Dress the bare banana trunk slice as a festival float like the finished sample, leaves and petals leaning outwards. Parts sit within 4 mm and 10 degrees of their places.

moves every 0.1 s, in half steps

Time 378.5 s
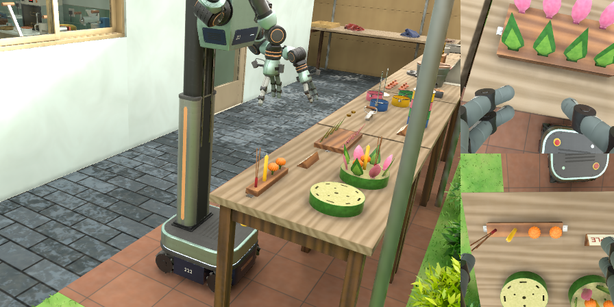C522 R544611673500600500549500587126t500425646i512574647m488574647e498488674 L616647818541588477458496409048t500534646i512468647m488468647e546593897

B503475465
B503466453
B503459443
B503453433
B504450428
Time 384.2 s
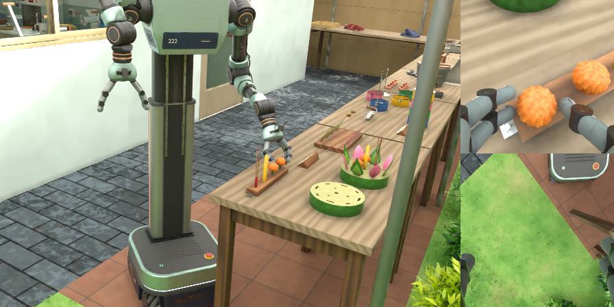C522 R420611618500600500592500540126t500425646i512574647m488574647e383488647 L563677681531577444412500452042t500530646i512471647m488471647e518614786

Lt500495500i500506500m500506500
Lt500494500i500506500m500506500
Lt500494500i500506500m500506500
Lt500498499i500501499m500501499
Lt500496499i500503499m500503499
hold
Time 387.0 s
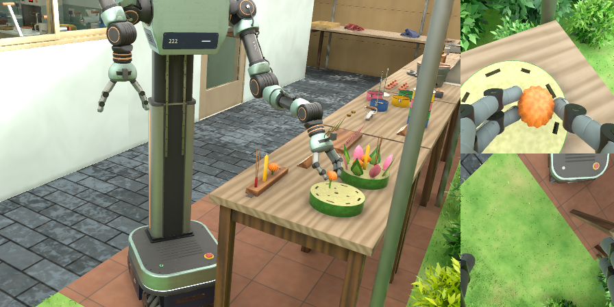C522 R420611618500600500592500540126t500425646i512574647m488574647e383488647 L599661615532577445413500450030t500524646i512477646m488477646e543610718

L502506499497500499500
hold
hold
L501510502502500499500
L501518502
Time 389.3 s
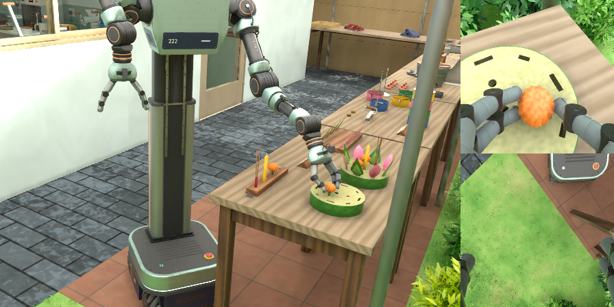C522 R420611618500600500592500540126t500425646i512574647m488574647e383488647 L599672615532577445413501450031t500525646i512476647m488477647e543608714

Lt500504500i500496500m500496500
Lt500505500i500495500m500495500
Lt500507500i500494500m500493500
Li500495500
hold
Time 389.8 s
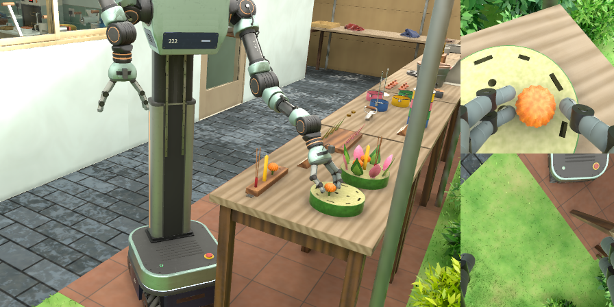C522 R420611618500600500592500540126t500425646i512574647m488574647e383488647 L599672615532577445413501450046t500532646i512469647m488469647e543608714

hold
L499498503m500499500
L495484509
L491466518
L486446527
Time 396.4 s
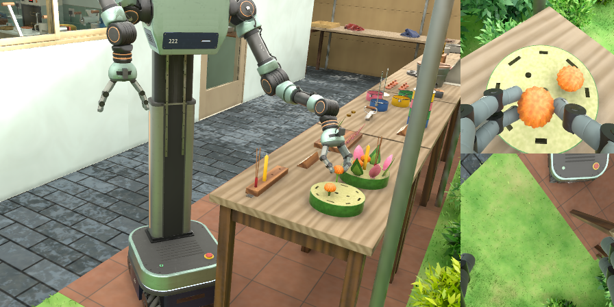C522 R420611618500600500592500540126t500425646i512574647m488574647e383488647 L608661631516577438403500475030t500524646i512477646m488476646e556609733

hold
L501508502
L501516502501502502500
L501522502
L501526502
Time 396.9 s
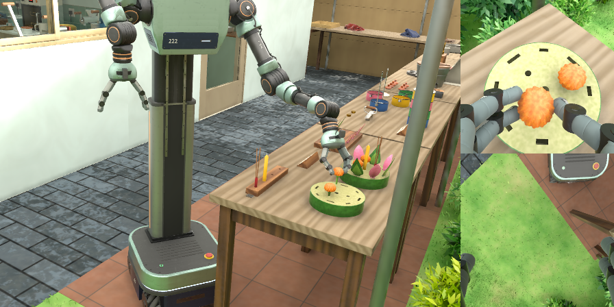C522 R420611618500600500592500540126t500425646i512574647m488574647e383488647 L609664630515577439403499476030t500524646i512477646m488477646e556609732

L499522503
L499516503
L499514503
L501514502
L500516500
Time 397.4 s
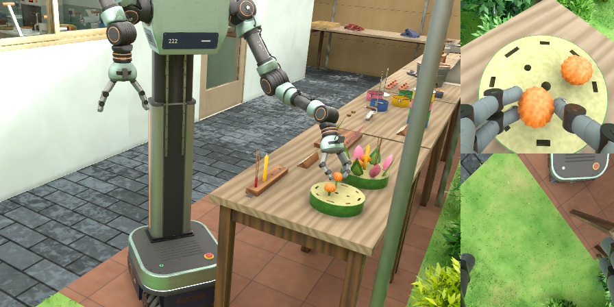C522 R420611618500600500592500540126t500425646i512574647m488574647e383488647 L609668631515578439403499476030t500524646i512477646m488477646e555609731

L498518501
L498516501
L499514503
hold
hold
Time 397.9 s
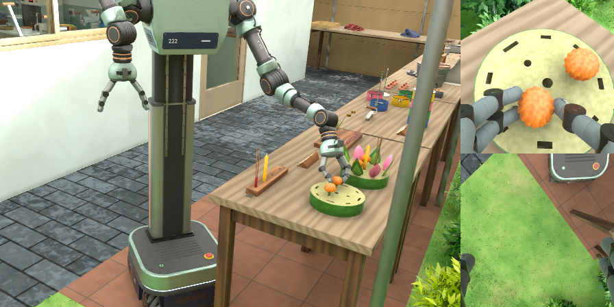C522 R420611618500600500592500540126t500425646i512574647m488574647e383488647 L609672630515577439403499475030t500524646i512477646m488477646e555608729

hold
Lt500498500i500501500m500501500
Lt500501500i500500501m500501500
Lt500502500i500498500m500498500
Lt500503500i500497500m500497500
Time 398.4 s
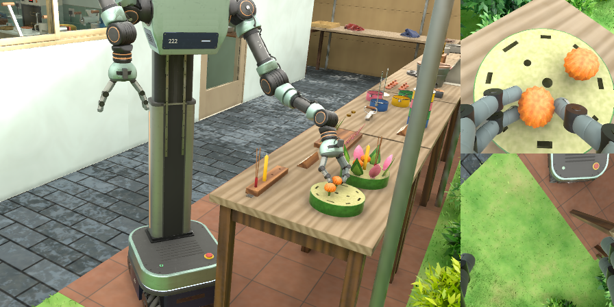C522 R420611618500600500592500540126t500425646i512574647m488574647e383488647 L609672631515578439403499475032t500525646i512476646m488476647e555609729

Lt500504500i500496500m500495500
Lt500507500i500493500m500493500
hold
hold
Li500498500
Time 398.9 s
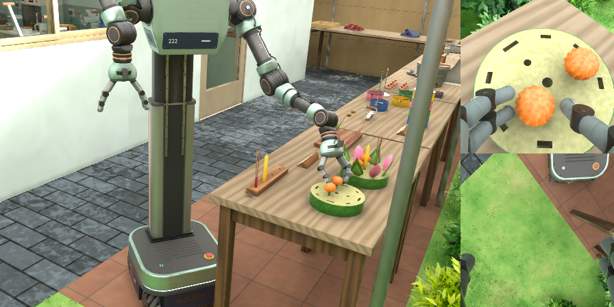C522 R420611618500600500592500540126t500425646i512574647m488574647e383488647 L609672631515578439403499475046t500533646i512469646m488469647e555609729

hold
L499494503
L497486508
L497472517
L494458525
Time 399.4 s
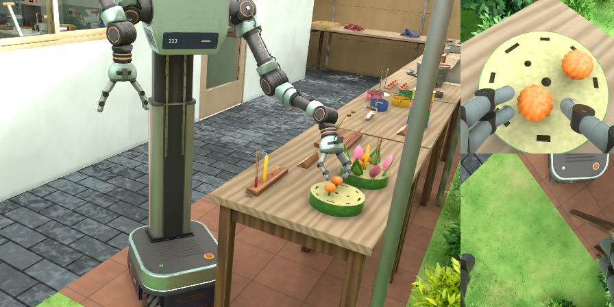C522 R420611618500600500592500540126t500425646i512574647m488574647e383488647 L608668633515578439403499475047t500533646i512469646m488468647e555609732

L494454525
L494464521
L497476512
hold
hold
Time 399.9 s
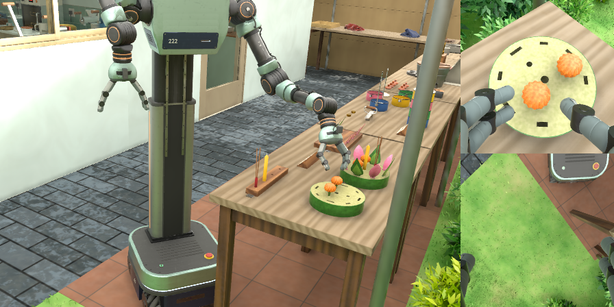C522 R420611618500600500592500540126t500425646i512574647m488574647e383488647 L607661636515578439403499475047t500533646i512469646m488468647e556610739

hold
hold
hold
hold
hold
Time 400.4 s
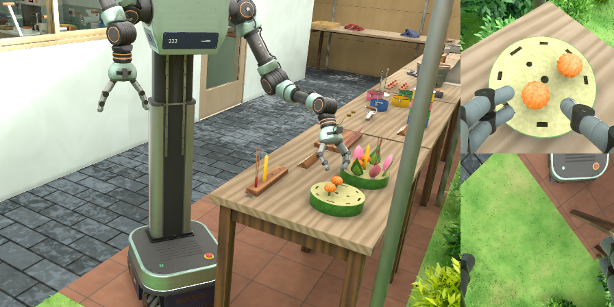C522 R420611618500600500592500540126t500425646i512574647m488574647e383488647 L607661636515578439403499475047t500533646i512469646m488468647e556610739

hold
L499488516504502498500t500491500i500508500m500508500
L502476537511504495500t500487500i500512500m500512500
L508468572523508484500t500492499i500508500m500508500
L512470601533512477500t500496498m500503499
L515474622538518473500t500497500i500503500m500503500
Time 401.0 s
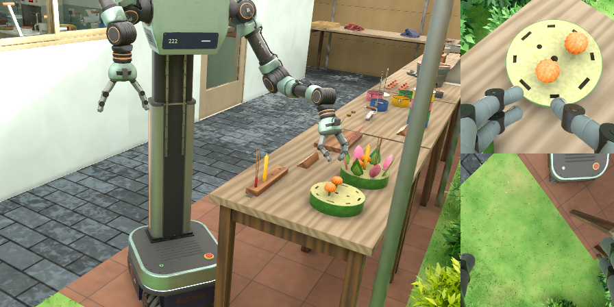C522 R420611618500600500592500540126t500425646i512574647m488574647e383488647 L609655649520584450402512482027t500522645i512478646m488478646e560609749

L517480630537520471500t500497500i500502500m500502500
L518484633536522469500t500497500m500502500
L520488633537524471500t500500501i500502500m500502500
L521492630537526475500t500498500
L521496630540528481500t500501500i500501500
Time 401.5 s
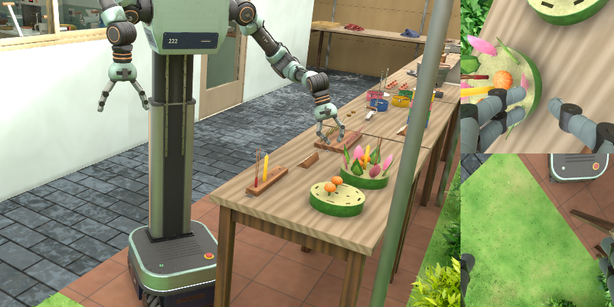C522 R420611618500600500592500540126t500425646i512574647m488574647e383488647 L614651684535590473408539510022t500520646i512481646m488480646e570595775

L522500632545528487500
L523502629547528495500t500501500
L526504625552524506500
L527506623554520516500
L529510619557516526500
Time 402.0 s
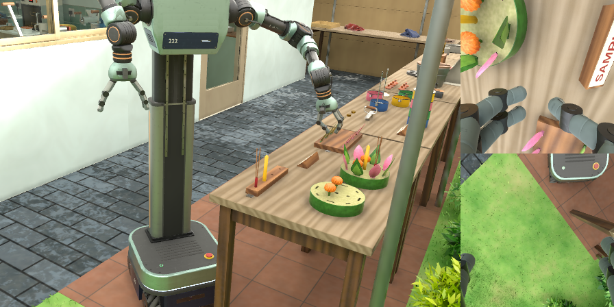C522 R420611618500600500592500540126t500425646i512574647m488574647e383488647 L620652717533594505416527546022t500520645i512481646m488481646e585563785

L532512620558514532500
L527518614556508537500
L525526610553502541500
L518538600550498543500
L513544591543496539500
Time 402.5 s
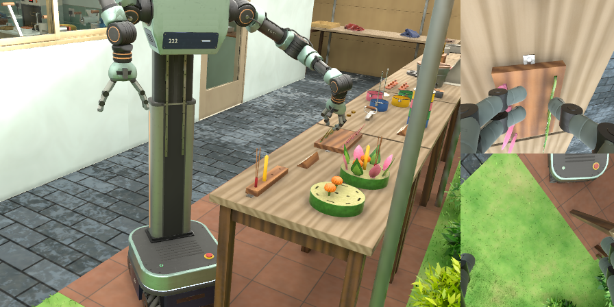C522 R420611619500600500592500540126t500425646i512574647m488574647e383488647 L627657748503588548419474552022t500520645i512481646m488481646e580581779

L505546564529498528500
L501540539516498514500
L500524518506500504500
hold
L498502501
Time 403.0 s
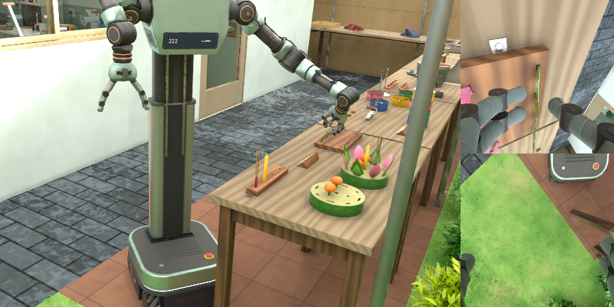C522 R420611618500600500592500540126t500425646i512574647m488574647e383488647 L628665758490579560423455546022t500520645i512481646m488481646e576590770

hold
hold
hold
L494520514502500499500t500495500i500505500m500504500
L492538529502502499500
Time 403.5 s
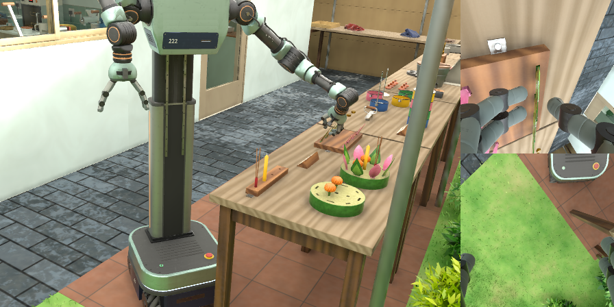C522 R420611618500600500592500540126t500425646i512574647m488574647e383488647 L627667759490579561423455546018t500518645i512483647m488483646e576591771

L492550537t500495500i500505500m500505500
L494548538t500495500i500505500m500505500
L493540530t500495500i500505500m500505500
L494526521t500495500i500505500m500505500
L499514512t500495500i500505500m500505500
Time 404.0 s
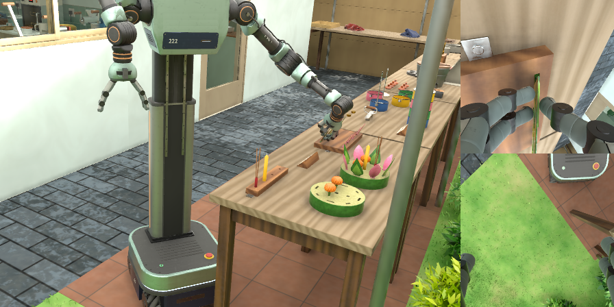C522 R420611618500600500592500540126t500425646i512574647m488574647e383488647 L626677767491579561424455547003t500510645i512490647m488490647e573594771

Lt500495500i500505500m500505500
Lt500498500i500505500m500505500
Li500501499m500501499
L498502501t500495497i500503498m500503498
Lt500493497i500504498
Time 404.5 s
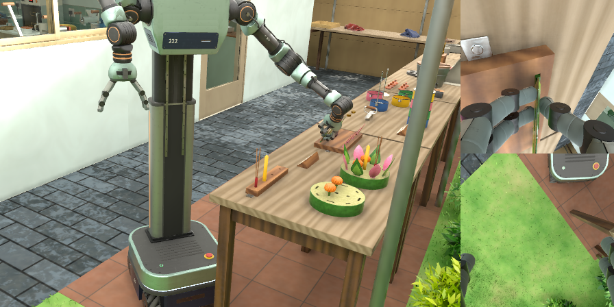C522 R420611618500600500592500540126t500425646i512574647m488574647e383488647 L626677767491579561424455547000t500509645i512492647m488492646e573594771

Lm500504498
hold
Li500505498
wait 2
L500490500
L501478497
L502470499
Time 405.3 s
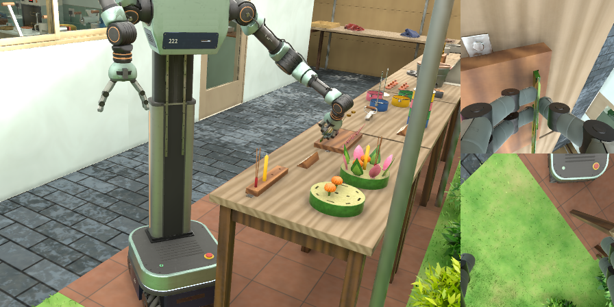C522 R420611618500600500592500540126t500425646i512574647m488574647e383488647 L626674766491579561424456547000t500508645i512492647m488492646e573593772

L501468497498502501500
L497468486494510501500
L490468469486522503500
L481470447477540502500
L473472426470556503500
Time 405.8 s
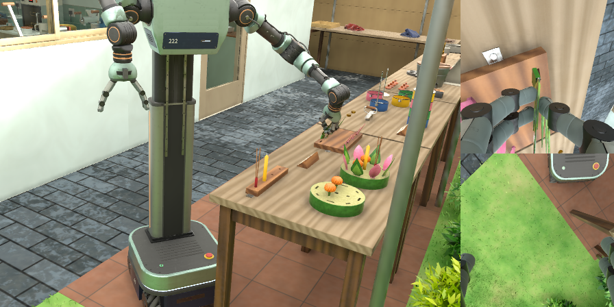C522 R420611618500600500592500540126t500425646i512574647m488574647e383488647 L624666758503586551436462567000t500508645i512492647m488492646e577583782

L468476416468564502500
L468480411470566501500
L466484408472568498500
L466484403473572495500
L465486401477572494500
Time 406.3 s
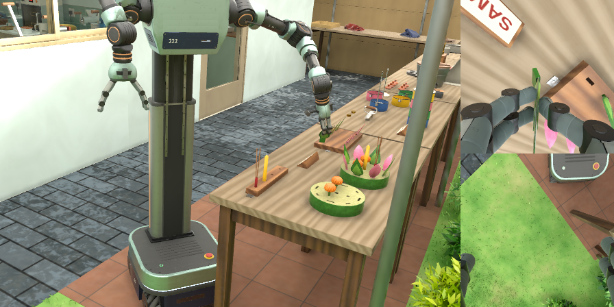C522 R420611618500600500592500540126t500425646i512574647m488574647e383488647 L616661733527594519489483598000t500508645i512492647m488492646e583565787

L466488399480572492500
L466488394485574492500
L465488392487576491500
L465490388491576491500
L465492383496576491500
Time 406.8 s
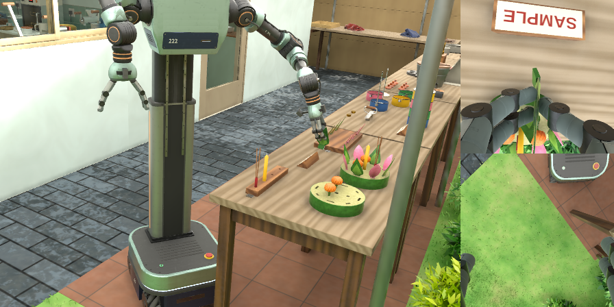C522 R420611618500600500592500540126t500425646i512574647m488574647e383488647 L608657704535593487552492585000t500508645i512492647m488492646e576580788

L465492379498578492500
L467494378501578493500
L467496378503580492500
L466496376503580492500
L468498380503580492500
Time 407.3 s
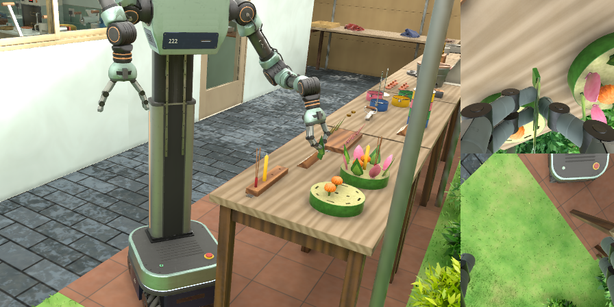C522 R420611618500600500592500540126t500425646i512574647m488574647e383488647 L599656671524591467594487532000t500508645i512492647m488492646e561606769

L470500379500582491500
L469502377496582487500
L469506377490582485500
L473512386487576482500
L477516398481566480500
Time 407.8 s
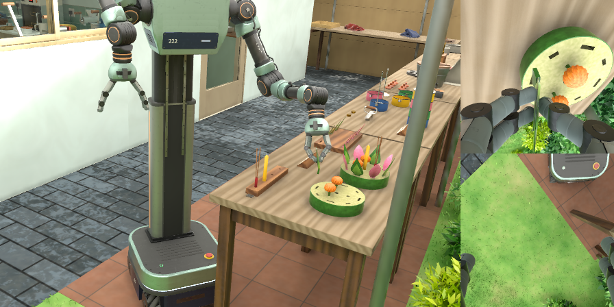C522 R420611618500600500592500540126t500425646i512574647m488574647e383488647 L592657639506587450590474465000t500508645i512492647m488492646e552612741

L483520428483546484500
L491522462490526489500
L497514488496512495500
hold
hold
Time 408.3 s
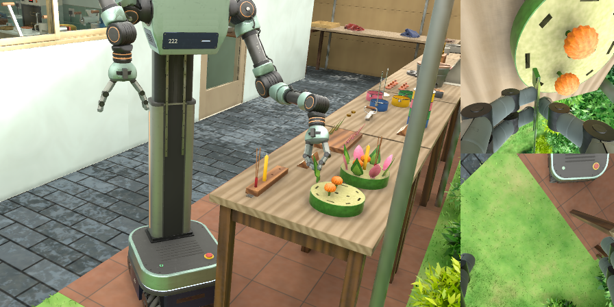C522 R420611618500600500592500540126t500425646i512574647m488574647e383488647 L590660631502583444581466452000t500508645i512492647m488492646e550612734

hold
hold
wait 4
L500502504504500498500
L500506504506500499500
L499510503508500498500
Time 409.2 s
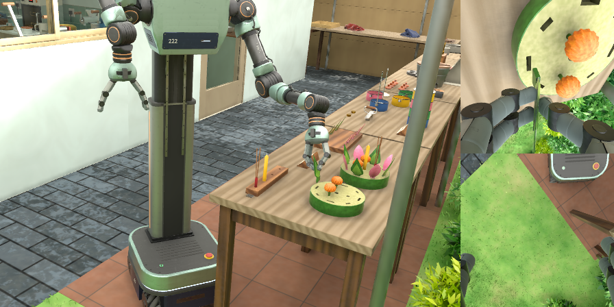C522 R420611618500600500592500540126t500425646i512574647m488574647e383488647 L590661632502584447581467451000t500508645i512492647m488492646e550612733

L501514502508498498500
L501516502
L499518503
L499520503
L499518503
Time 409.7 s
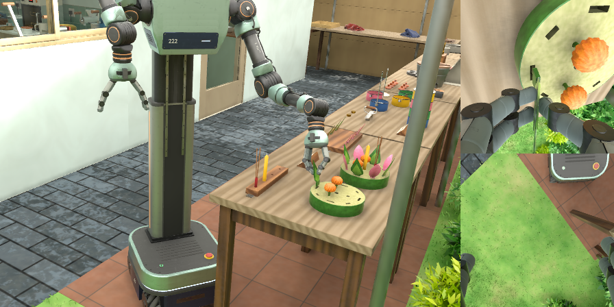C522 R420611618500600500592500540126t500425646i512574647m488574647e383488647 L590666632503586449581468451000t500508645i512492647m488492646e549612731

L499514503
L498514501
L499518503
L501518502
L501518502
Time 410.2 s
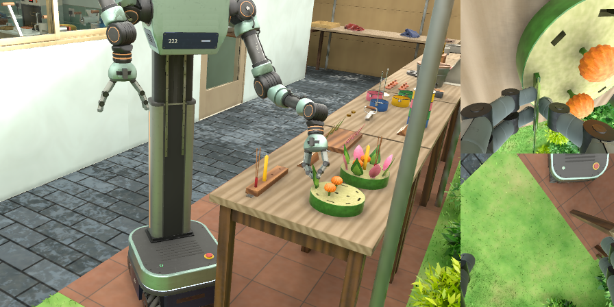C522 R420611618500600500592500540126t500425646i512574647m488574647e383488647 L590670632503586449581468451000t500508645i512492647m488492646e548612731

L498514501
L499508503
hold
hold
hold
Lt500496498i500504498m500502499
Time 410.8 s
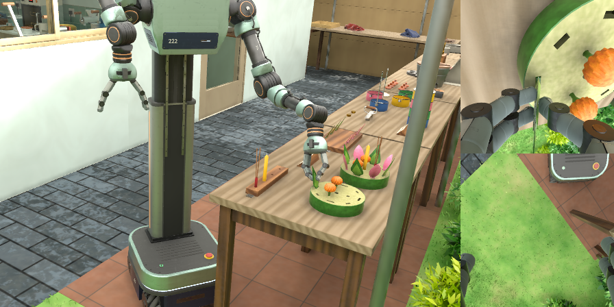C522 R420611618500600500592500540126t500425646i512574647m488574647e383488647 L590671632503586449581468451000t500508645i512492647m488492646e548612730

L499498503t500499500i500501500m500501500
Lt500501500i500499500m500499500
L500496504t500502500i500498500m500498500
L499486512t500503500i500497500m500497500
L496472520t500504500i500495500m500496500
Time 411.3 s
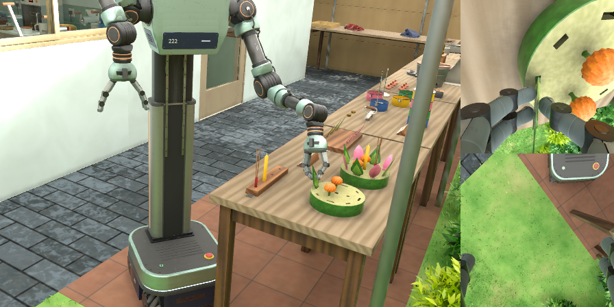C522 R420611618500600500592500540126t500425646i512574647m488574647e383488647 L590670633503586449581468451003t500510646i512490647m488490646e548612732

L494456529t500510500i500491500m500491500
L493446537m500493500
L496440542503500501500m500495500
L497446548506500504500
L498456570513500505500m500499500
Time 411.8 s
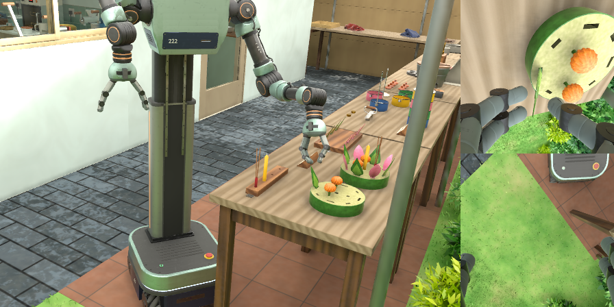C522 R420611618500600500592500540126t500425646i512574647m488574647e383488647 L589656642503587451581469451021t500520646i512482647m488482646e552613742

L500468596521500506500
L501480611525500506500
L502490608523498506500
L502498581517500507500
L500502555512500507500
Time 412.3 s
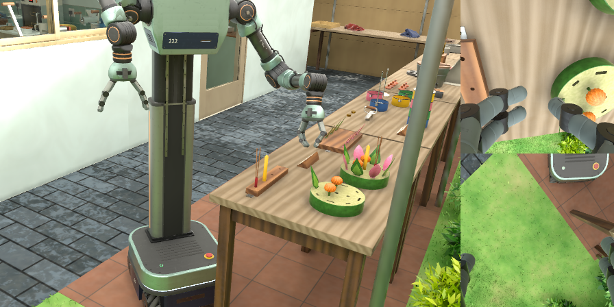C522 R420611618500600500592500540126t500425646i512574647m488574647e383488647 L589651668499594467583483447022t500520646i512481647m488481646e563606761

L499502525
L500502509
hold
hold
hold
B498505501
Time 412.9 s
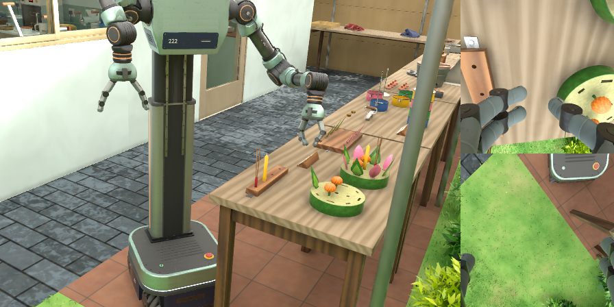C522 R420611618500600500592500540126t500425646i512574647m488574647e383488647 L589652671497595470583486446022t500520646i512481647m488481646e564604763

B494513503
B490522505
B486531507
B482540509
B478547511
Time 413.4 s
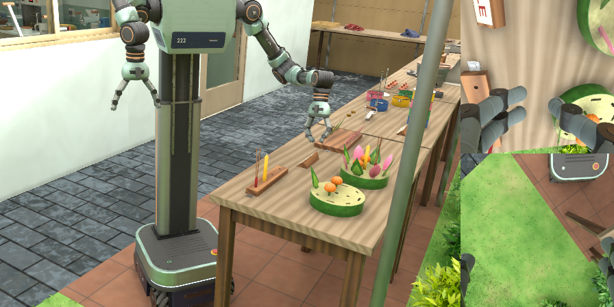C522 R431611628500600500591499542126t500425646i512574647m488574647e394488656 L599652683498595470584486448022t500520646i512481647m488481646e573604775

B476552513
B474557514
B472561514
B470564515
B470564515
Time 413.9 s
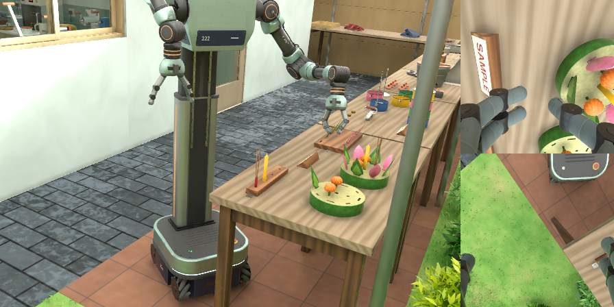C522 R459611652500600500589500546126t500425646i512574647m488574647e420488678 L624652716499595470587486452022t500520646i512481647m488481646e593604806

B470565516
B471563515
B473559514
B474555513
B477550512
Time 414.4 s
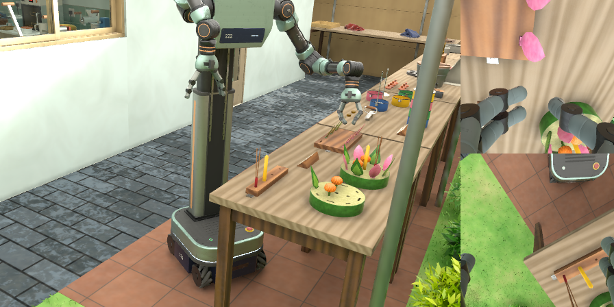C522 R487611679500600500586500551126t500425646i512574647m488574647e447488703 L648652752500595469589486457022t500520646i512481647m488481646e613604840

B480543511
B483537509
L497500499 B487528507
B492519504
B496509502
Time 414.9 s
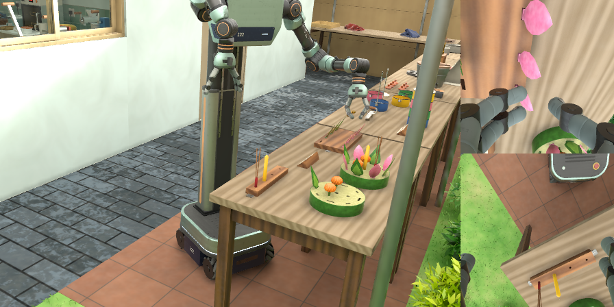C522 R502611695500600500584500554126t500425646i512574647m488574647e461488717 L661652772501595469590486460022t500520646i512481647m488481646e622604859

hold
hold
hold
hold
hold
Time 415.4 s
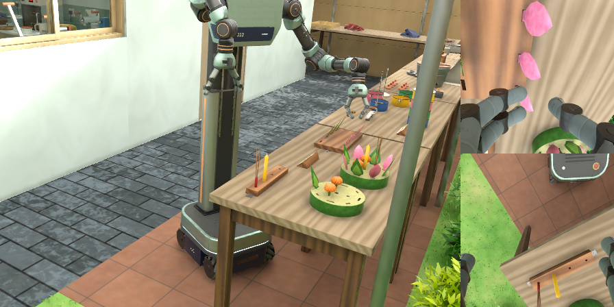C522 R501611694500600500584500554126t500425646i512574647m488574647e461488718 L661652772502595470590486460022t500520646i512481647m488481646e623604860

L495502522504500498500
L490502543511498499500
L486506571516500506500
L484512590520504515500
L488518590523508533500
